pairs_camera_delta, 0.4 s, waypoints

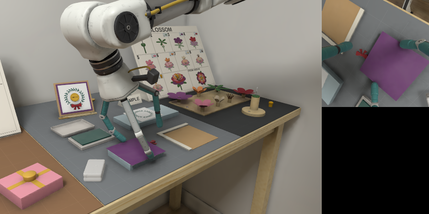R -40 74 653, 29 75 60, -66 61 -44, 99, tips 0 -53 200, 50 27 199, -51 27 199. Base. Camera 329, 4 -94 -33

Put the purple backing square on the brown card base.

position x=+0 y=-2 z=-1 rotation rx=+0.0 ry=+0.1 rz=-0.1 grip=-15 thumb thumb_x=+0 thumb_y=+0 thumb_z=+0 index index_x=-6 index_y=-2 index_z=+0 middle middle_x=+6 middle_y=-1 middle_z=+0
